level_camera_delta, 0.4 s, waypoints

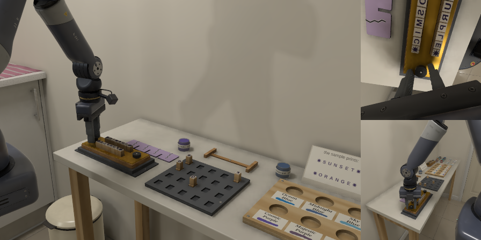R -271 448 1019, 0 100 -1, -18 0 -98, 33. Camera 493, 0 36 93, 100 -1 0

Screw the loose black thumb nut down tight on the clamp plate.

R501491500500499500501
